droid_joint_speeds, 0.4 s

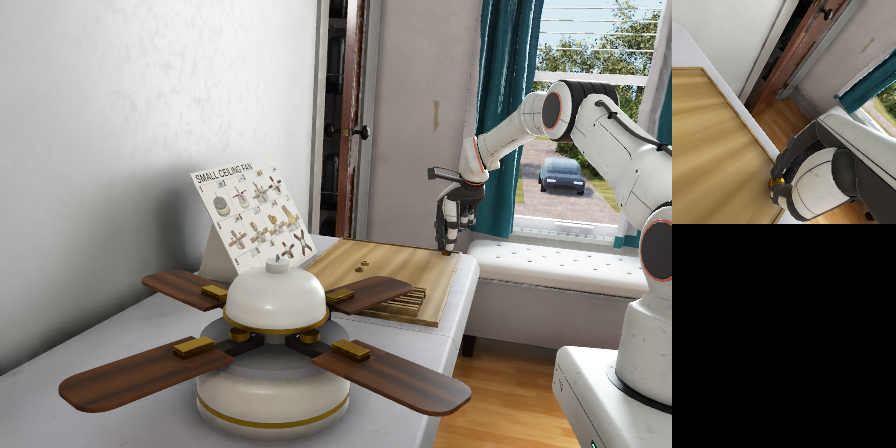R joints 76 59 52 -13 37 -4, 281 -825 36, 0 1 -100, 18 -98 -1, 8, tips 21 52 176, 33 80 178, 9 83 177, -14 57 86, -30 57 78. Torso joints 417. Base. Camera 436 722 432, 9 -97 -23, -99 -10 5

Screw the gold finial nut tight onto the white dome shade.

[0.00, -0.08, -0.04, -0.03, 0.14, -0.05, 1.00, 0.000, 0.003, -0.002, 0.001, -0.003, -0.001, 0.000, 0.000, 0.000, -0.002, 0.003, -0.011, -0.002, 0.004, -0.009, 0.000, 0.000, 0.000, 0.000]
